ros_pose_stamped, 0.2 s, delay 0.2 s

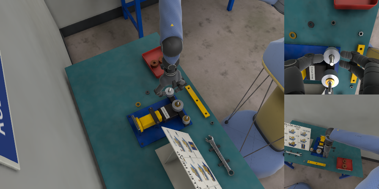R 627 -242 87, 0 0 -100, -100 -6 0, 43, tips 0 -33 159, 15 33 161, -15 33 161. Base. Camera 909 352 1182, -11 -50 -86, -93 35 -8
pose: {position: {x: 0.6268, y: -0.2420, z: 0.0874}, orientation: {x: -0.729, y: 0.684, z: 0.000, w: 0.003}}
gripper: {position: 0.0433}
thumb: {thumb_x: 0.0000, thumb_y: -0.0331, thumb_z: 0.1594}
index: {index_x: 0.0152, index_y: 0.0328, index_z: 0.1606}
middle: {middle_x: -0.0152, middle_y: 0.0326, middle_z: 0.1605}
base: {forward: 0.0000, left: 0.0000, turn_left: 0.000}

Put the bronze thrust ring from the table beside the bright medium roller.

pose: {position: {x: 0.6267, y: -0.2427, z: 0.1273}, orientation: {x: -0.729, y: 0.684, z: 0.000, w: 0.002}}
gripper: {position: 0.0413}
thumb: {thumb_x: 0.0000, thumb_y: -0.0356, thumb_z: 0.1598}
index: {index_x: 0.0152, index_y: 0.0271, index_z: 0.1603}
middle: {middle_x: -0.0152, middle_y: 0.0268, middle_z: 0.1602}
